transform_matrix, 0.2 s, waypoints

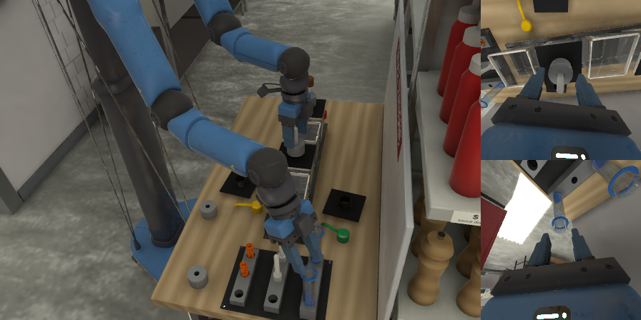R 583 -534 202, 37 -22 -91, 50 86 0, 42. L 493 -143 214, 0 0 -100, 31 95 0, 61. Base. Camera 656 -1042 920, -26 71 -65, 96 26 -10
right matrix: -0.784 0.502 0.365 0.583 0.454 0.865 -0.215 -0.534 -0.424 -0.003 -0.906 0.202; gripper: 0.042
left matrix: -0.950 0.313 -0.001 0.493 0.313 0.950 -0.004 -0.143 0.000 -0.004 -1.000 0.214; gripper: 0.061
base: 0.000 0.000 0.000

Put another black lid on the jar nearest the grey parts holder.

right matrix: -0.784 0.502 0.366 0.583 0.454 0.865 -0.215 -0.534 -0.424 -0.003 -0.906 0.202
left matrix: -0.915 0.403 0.029 0.474 0.403 0.915 -0.020 -0.136 -0.034 -0.007 -0.999 0.228; gripper: 0.053
